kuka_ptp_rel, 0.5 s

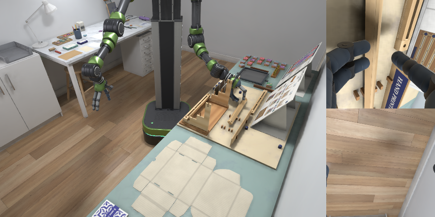R joints 10 53 22 2 -104 3, 691 -326 137, 19 -3 -98, 96 -22 19, 126, tips 0 -75 146, 12 74 147, -12 74 147. L joints 25 -1 83 -74 -35 -95, 508 527 79, 32 46 -83, 37 74 55, 26, tips 0 22 146, 12 -21 147, -12 -21 146. Torso joints 698. Base. Camera 1711 167 914, -78 -10 -61, -10 99 -3

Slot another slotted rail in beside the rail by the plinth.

R: PTP_REL {A1 -0.01, A2 0.07, A3 -0.15, A4 0.00, A5 0.07, A6 0.01}
L: PTP_REL {A1 -0.17, A2 1.61, A3 -6.43, A4 -7.61, A5 0.83, A6 8.69}
L: GRIP(25.7)
